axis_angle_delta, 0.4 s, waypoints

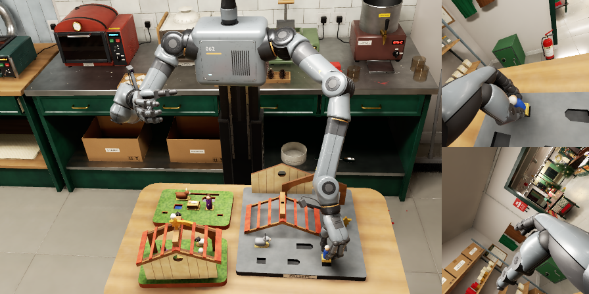R 615 -105 602, 12 98 17, 98 -15 13, 96, tips 17 -13 122, 29 106 123, 6 107 125, -18 107 121. L 693 394 77, 10 -15 -98, -83 -56 0, 15, tips 16 -26 124, 24 -57 125, 6 -57 125, -13 -42 57. Base. Camera 1660 284 1251, -78 -18 -60, -17 98 -7

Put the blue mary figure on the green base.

right position: -0.1 0.0 0.0
left position: -2.2 -6.0 3.3; gripper: 0.0; thumb: 0.2 -1.4 -0.3; index: -0.1 0.7 -0.2; middle: 0.0 0.5 -0.2; ring: 0.0 -0.1 -0.1
